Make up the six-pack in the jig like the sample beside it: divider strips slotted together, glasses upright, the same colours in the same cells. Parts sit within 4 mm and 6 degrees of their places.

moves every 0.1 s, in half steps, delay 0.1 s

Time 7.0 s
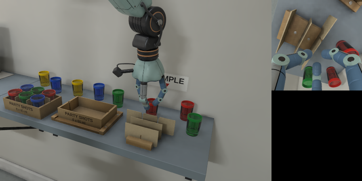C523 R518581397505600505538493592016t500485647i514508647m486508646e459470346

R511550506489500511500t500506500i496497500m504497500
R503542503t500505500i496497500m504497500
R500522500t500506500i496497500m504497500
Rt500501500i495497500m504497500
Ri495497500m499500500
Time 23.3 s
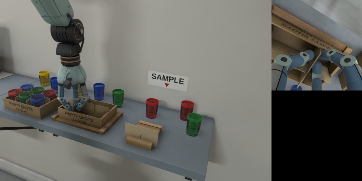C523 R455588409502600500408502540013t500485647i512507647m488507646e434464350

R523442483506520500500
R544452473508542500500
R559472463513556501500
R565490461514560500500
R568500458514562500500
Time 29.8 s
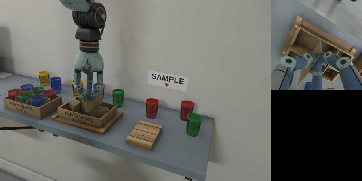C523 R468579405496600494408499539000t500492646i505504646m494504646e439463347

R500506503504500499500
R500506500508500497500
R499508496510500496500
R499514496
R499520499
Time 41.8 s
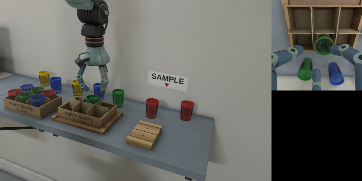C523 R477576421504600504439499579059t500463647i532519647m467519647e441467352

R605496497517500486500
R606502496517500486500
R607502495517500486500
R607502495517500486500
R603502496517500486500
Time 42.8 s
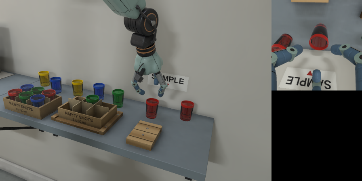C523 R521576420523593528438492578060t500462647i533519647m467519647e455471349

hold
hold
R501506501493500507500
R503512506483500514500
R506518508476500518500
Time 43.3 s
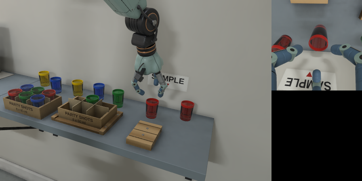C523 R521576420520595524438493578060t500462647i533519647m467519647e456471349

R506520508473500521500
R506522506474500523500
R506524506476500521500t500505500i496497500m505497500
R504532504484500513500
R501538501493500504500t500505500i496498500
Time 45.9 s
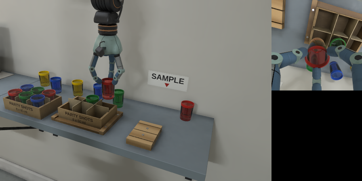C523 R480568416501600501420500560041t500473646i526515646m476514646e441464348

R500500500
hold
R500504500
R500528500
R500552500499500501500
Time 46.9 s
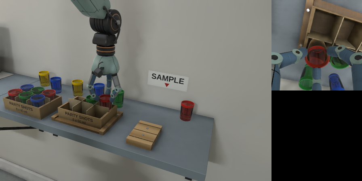C523 R480584416499600500420500560041t500473646i526515646m476514646e445470355

R500504500
Ri485493494
hold
Rt500507498i489495496m511494496
Rt500502499i496498499m504498499
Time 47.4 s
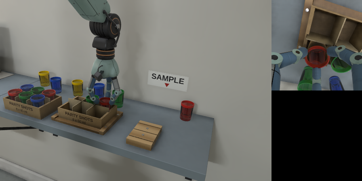C523 R480586416500600500420500560041t500473646i526515646m475514646e445471355

Rt500499500i501500500m499501500
Rt500497500i503501500m497502500
Rt500497500i503501500
Ri502501500
Ri500501500m499501500
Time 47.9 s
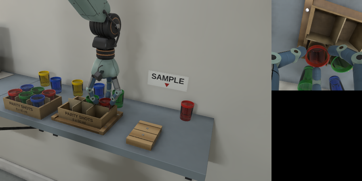C523 R480585416500600500420500560049t500468646i529517647m472516647e445471355

Rt500499500m499501500
Rt500499500
Rt500499500
Rt500499500
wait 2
R499472501
R490444507t500495500i504502500m496502500
R463446525506502500500
R436468547511504500500m496502500
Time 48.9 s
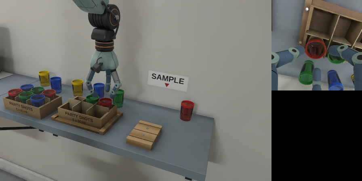C523 R478578417500600501420499560054t500465646i530518647m470517647e444468353

R422484561516506501500
R416496566516506501500
R414500566516504501500
R414502566517504503500
R415500568517506503500
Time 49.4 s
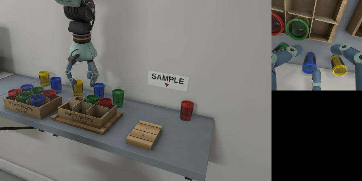C523 R454575436499599516424490564060t500462646i532519647m467519647e434467355

R418500565516506501500
R415502565516504501500
R414502566517504503500
R414502566518506501500
R418502565517506500500
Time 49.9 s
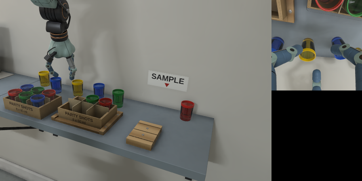C523 R431576455500595530427480565060t500462646i533519647m467519647e425471361

R431500555513504501500
R446500542511502503500
R469500523
hold
hold
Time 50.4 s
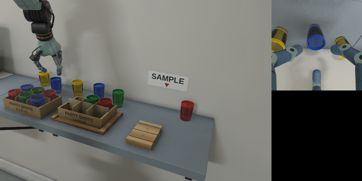C523 R419576464500593537429474565060t500462646i533519647m467519647e421475364

hold
hold
R501506504490500499500
R501512507477500500500
R499518510469500500500
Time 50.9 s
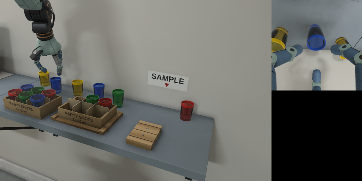C523 R420577464500596530429479567060t500462646i533519647m467519647e421478367

R500520511466502500500
R500522511465502499500
R500524508466500500500t500504500i495497500m505497500
R499534504479500501500
R500540503492500500500t500504500
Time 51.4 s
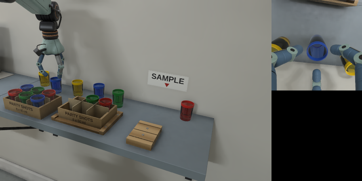C523 R419584466500600501429499570053t500465646i529517647m470517647e420498381

R500526500t500504500i495497500m505497500
Rt500504500i496497500m505497500
Rt500504500i495497500m505497500
Rt500504501i499500500m500500499
Rt500501500m500501499
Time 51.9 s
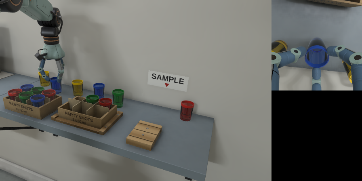C523 R419587466500600500429500570044t500470647i526515647m473515647e420501382

Rt500503499i493497498m507496498
R500494500t500507497i488492495m514492495
R500468500t500510496i484490493m517490493
R501438499i485492494m516492494
R506418494500502500500m515492494
R511410486500504500500
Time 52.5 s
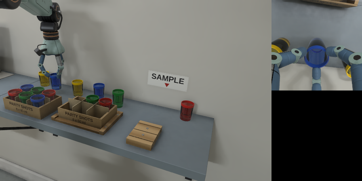C523 R420578466500600500429500570041t500471646i525513646m475514646e420496379

R533428462500510500500
R555456439500516500500
R571478424500522500500
R574492418499524501500
R571498418499522501500
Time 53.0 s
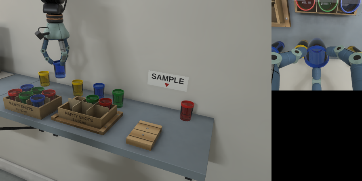C523 R432565452500600501440499580041t500471646i525513646m475514646e426476366

R571500418499522499500
R572500420499522499500
R571504421500522500500
R557514435500518500500
R540522455499514499500
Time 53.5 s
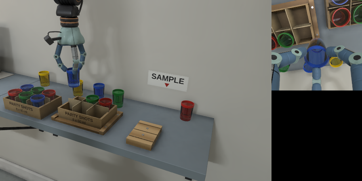C523 R451565430500600502457499590041t500471646i525513646m475514646e432465352

R518516479
R506504494
hold
R500500500
R500506500
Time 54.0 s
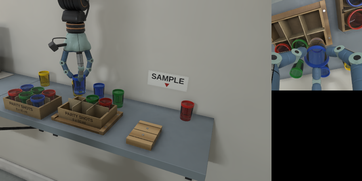C523 R455568426501600501461499592041t500471646i525513646m475514646e433464351

R499528501499500501500
R499552501i485493494m514491495
R499566501
R499564501
R500550500
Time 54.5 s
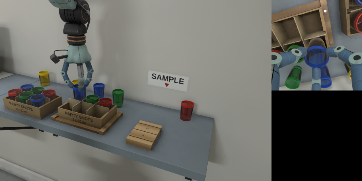C523 R455581426500600500461500592041t500471646i524514646m475514647e434469357

R500530500
R500514500
R500502500500500500500
hold
hold
R500500500t500508497i489495496m511494496
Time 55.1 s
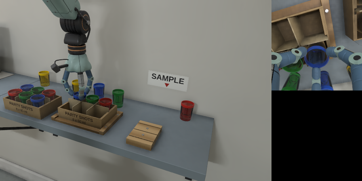C523 R455586426500600500461500592041t500471646i524514646m475514647e435471358

Rt500503499i496498499m504498499
Rt500499500i501500500m499500500
Rt500497500i503502500m497502500
Rt500497500
hold
Ri502501500m499501500
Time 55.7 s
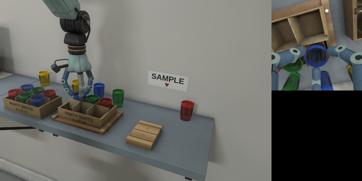C523 R455586426500600500461500592049t500467646i528516647m471516647e435471358

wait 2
R504472501500502500500m500501500
R513446504503508500500t500495501i505503500m496503500
R540448511513528499500
R569470519521548499500t500496500
R583488524525558500500
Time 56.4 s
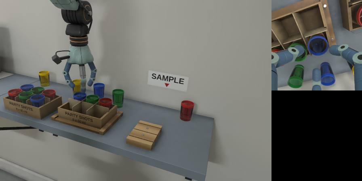C523 R461577428501600506475494597058t500463647i532518647m468518647e437467354

R585498526528560500500
R582502526528560497500
R582504526528558497500
R569504521524548499500
R555502516518538499500
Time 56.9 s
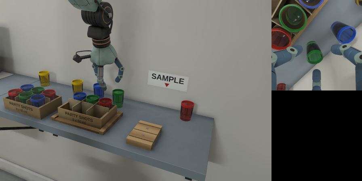C523 R484576435511595528528470591060t500462646i533519647m467519647e443469353

R528500509510522499500
R508500503
hold
hold
R501510504493500504500
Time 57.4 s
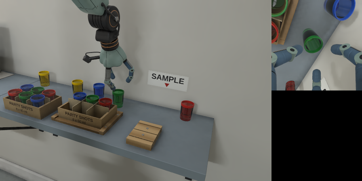C523 R489576437516594532540465585060t500462646i533519647m467519647e444469353

R503520508483500508500
R503530511477500511500
R503536511476500513500t500505500i495497500m505497500
R501540507483500508500
R500538503m505497500
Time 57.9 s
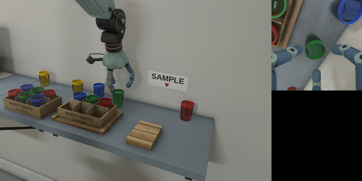C523 R490583439507599516542483589055t500465646i531518647m469518647e449480363

R500524500t500505500i495497500m505497500
Ri495497500m505497500
Rt500505500m505497500
Rt500505500i500500499m501500499
Rt500503499i494497498m506497498
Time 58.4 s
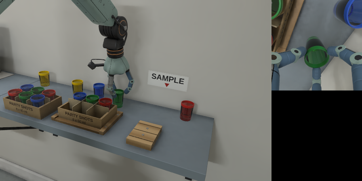C523 R490588439507599514542484589044t500470647i526515647m474514647e449481364

Rt500507497i488494495m511494495
R500494500t500510496i484491494m516490493
R500470500
R499440499m515492494
R494416494
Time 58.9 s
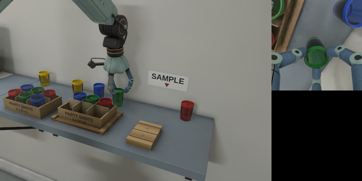C523 R490583439507599514542484589041t500471646i525514646m475514646e448479362

R489412486
R468428462499498501500
R446456438499496501500
R435478426500496500500
R429492418500496500500
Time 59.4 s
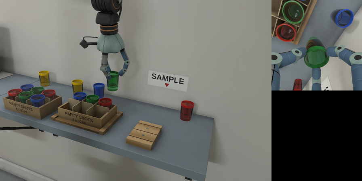C523 R481566429507599515541484590041t500471646i525514646m475514646e440464348

R429500418499496501500
R432504421499496501500
R445514436499496501500
R462522456
R480518477
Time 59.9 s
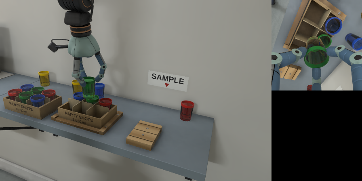C523 R464567409506599515537484591041t500471646i525514646m475514646e431454335

hold
hold
hold
R501526501497500500500
R500554503496498501500
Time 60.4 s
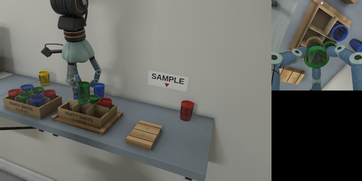C523 R463569408506599515537484591041t500471646i525514646m475514646e431455336

R500568503
R500566500i486494495
R499548499
R499530499
R500512500
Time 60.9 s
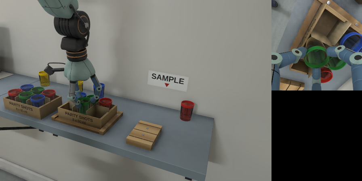C523 R462585408505599513537486592041t500471646i525514646m475514646e435460344

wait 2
R500500500t500508497i489495496m511495496
Rt500503499i496498499m504498499
Rt500499500i501501500m499500500
Rt500497500i503502500m497501500
Rt500495500i504502500m496502500
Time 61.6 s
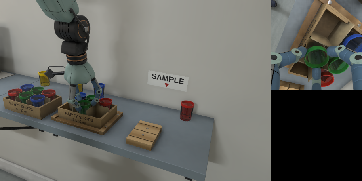C523 R462586408505599513537486592044t500470646i527515646m474514647e435460345

Rt500494500i504503500m495503500
Rt500496500i503502500m497503500
hold
hold
hold
R506472500
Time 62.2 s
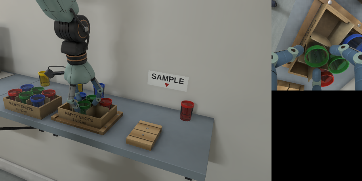C523 R462586408505599513537486592055t500464646i531518646m469518647e435460345

R516446501501502499500t500498500i502501500m498501500
R547448504501504499500
R581468507503506497500m498501500
R603486513504508499500
R609496513506508497500
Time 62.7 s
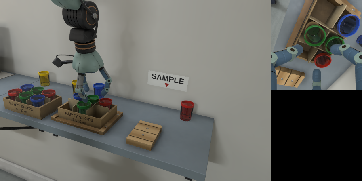C523 R475576409507599515540484590059t500462646i532519646m468519647e438459342

R609502510504508496500
R606502510504510496500
R607502512504510496500
R610502512506508497500
R607500512506508497500
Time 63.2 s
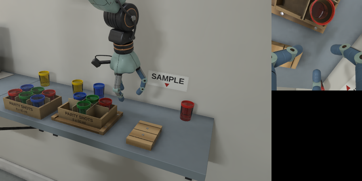C523 R505576412510598518547480586059t500462646i533519646m467519647e452467347

R607500512506508494500
R607502512506508494500
R607502512504508496500
R607502512504508496500
R605502512507508496500
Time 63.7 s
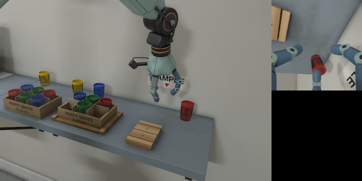C523 R534576416514597521552475582059t500462646i533519646m467519647e467480351

R589500510506508497500
R569500507503506497500
R538500504
hold
hold
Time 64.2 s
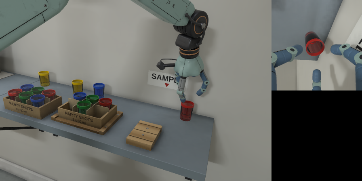C523 R553577418516596523556472578059t500462646i533519646m467519647e476490352

R500500500501500499500
R500500500
hold
R500504500
R504526504
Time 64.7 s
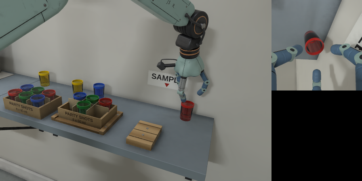C523 R552577418517596524555471578059t500462646i533519646m467519647e476490352

R508548509t500505500i496498500m505497500
R507552507
R503544503i496498500
R499524501t500505500i496498500m505497500
R499508501i496498500m505497500
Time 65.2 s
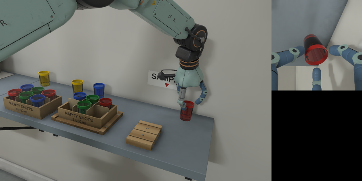C523 R554588419517596524555471578050t500467646i529517646m472516647e479496354

R500500500t500504500i496498500
Rt500505500i500500501m500500499
Rt500503499i496498499m505497498
Rt500506497i490494496m510494496
R500496500t500509496i485491493m516491494
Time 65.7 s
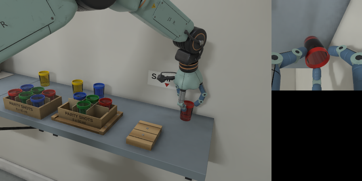C523 R554588419517596524555471578044t500471646i527516647m474515646e479496354

R500468500t500510496
R499436501i486493495
R492414500m514493495
R477410497500498500500
R445432496500492500500
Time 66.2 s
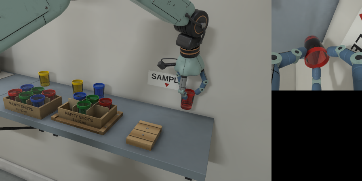C523 R552572419517596524555470578042t500471646i526515646m475514646e475488352

R412458494500488500500
R395480494500486500500
R390492491499486501500
R388500493499484501500
R388500493499484501500
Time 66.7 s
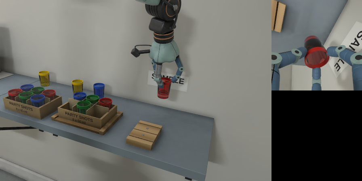C523 R524566417514595526544470585042t500471646i526515646m475514646e457470346

R390500494499484501500
R390500494500484503500
R388500493501484501500
R390500491500486500500
R391500493499486501500
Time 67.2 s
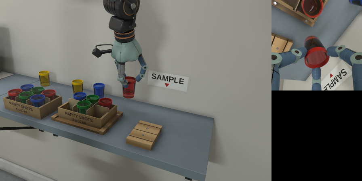C523 R494566415511595528532470590042t500471646i526515646m475514646e442459339

R390500494499484501500
R388500493500484503500
R390498494500484503500
R390500494499484501500
R393504494500484500500
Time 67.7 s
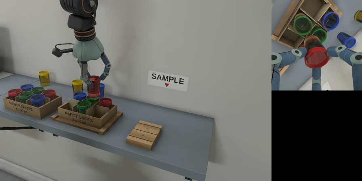C523 R464566414506596529518471594042t500471646i526515646m475514646e431453332

R412514494501488501500
R438520497500492503500
R469516500
hold
hold
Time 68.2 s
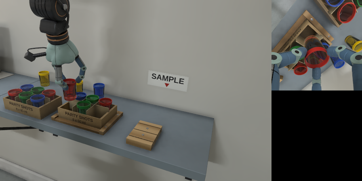C523 R450569413504596529512471595042t500471646i526515646m475514646e427452331

hold
hold
R500528500499498499500
R501556501496498499500
R501566501496500499500
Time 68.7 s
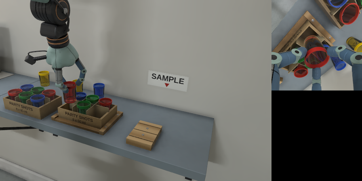C523 R450575413504596528512472595042t500471646i526515646m475514646e429454335

R501562501
R500548500
R499532499
R499514499
hold
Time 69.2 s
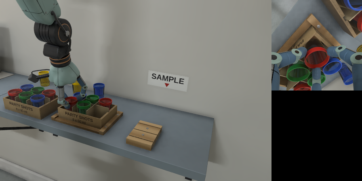C523 R450587413504596527512473595042t500471646i526515646m475514646e431459343

hold
R500500500t500505499i493496498m507497498
Rt500501500i499500500m501500500
Rt500498500i502501500m498501500
Rt500496500i503502500m497502500
Ri503502500m497502500
hold
